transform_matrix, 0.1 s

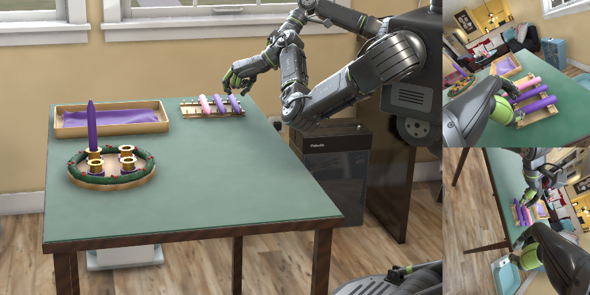R 622 -179 100, 25 1 -97, -1 100 1, 5, tips 15 32 124, 16 61 125, 6 44 74, -10 40 66, -22 39 60. L 612 59 72, 34 1 -94, -62 -75 -23, 28, tips 15 -25 124, 24 -68 125, 7 -69 125, -10 -40 66, -22 -39 60. Base. Camera -649 1692 720, 58 -72 -38, -78 -63 1
right matrix: -0.969 -0.014 0.245 0.622 -0.012 1.000 0.009 -0.179 -0.245 0.006 -0.969 0.100; gripper: 0.005; thumb: 0.015 0.032 0.124; index: 0.016 0.061 0.125; middle: 0.006 0.044 0.074; ring: -0.010 0.040 0.066; little: -0.022 0.039 0.060
left matrix: 0.708 -0.620 0.339 0.612 -0.661 -0.751 0.006 0.059 0.251 -0.229 -0.941 0.072; gripper: 0.028; thumb: 0.015 -0.025 0.124; index: 0.024 -0.068 0.125; middle: 0.007 -0.069 0.125; ring: -0.010 -0.040 0.066; little: -0.022 -0.039 0.060
base: 0.000 0.000 0.000

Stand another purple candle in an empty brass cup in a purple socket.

right matrix: -0.969 -0.014 0.245 0.622 -0.012 1.000 0.008 -0.179 -0.245 0.005 -0.969 0.100; thumb: 0.015 0.033 0.124; index: 0.015 0.061 0.125; little: -0.021 0.039 0.060
left matrix: 0.708 -0.620 0.339 0.612 -0.661 -0.751 0.006 0.061 0.251 -0.229 -0.941 0.072; ring: -0.010 -0.040 0.067; little: -0.021 -0.039 0.060
